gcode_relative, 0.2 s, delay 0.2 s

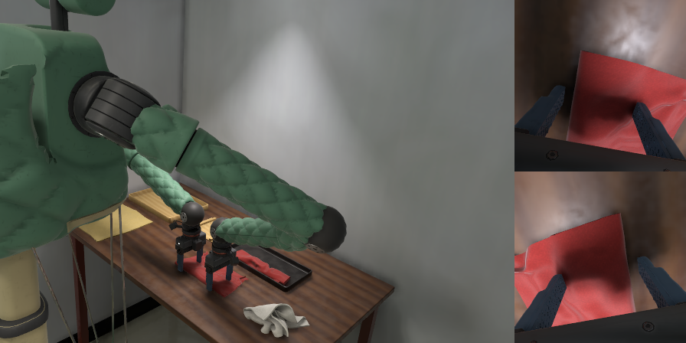R 512 -152 21, 0 0 -100, -100 -1 0, 85. L 509 6 20, 0 0 -100, 100 1 0, 80. Base. Camera -443 -1088 957, 71 60 -35, 67 -74 9

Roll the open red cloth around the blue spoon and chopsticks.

T1 G91 G1 X-0.1 Y0.0 Z-0.9 A0.0 B0.0 C0.0 S84.8
T2 G91 G1 X-0.4 Y-0.3 Z-1.1 A0.0 B0.0 C0.0 S81.0
